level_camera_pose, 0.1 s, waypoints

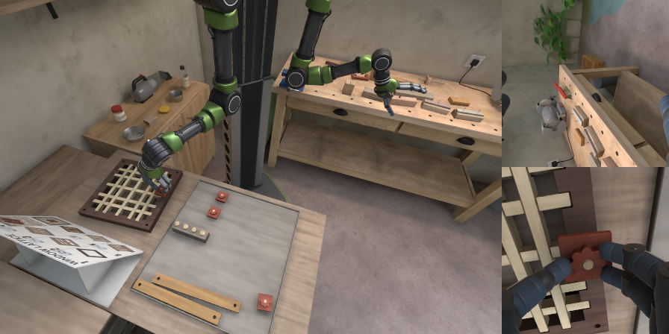R -343 798 573, 7 100 -2, 96 -8 -28, 23, tips 0 -21 145, 12 20 146, -12 20 146. L 711 565 904, 87 42 -27, -40 91 12, 126, tips 0 75 145, 12 -74 147, -12 -74 147. Base. Camera 882, 3 75 66, 100 -4 0
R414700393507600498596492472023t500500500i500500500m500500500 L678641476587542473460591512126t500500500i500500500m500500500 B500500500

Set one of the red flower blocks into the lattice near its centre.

R390699403508600497595492468008t500514495i500489497m500490497
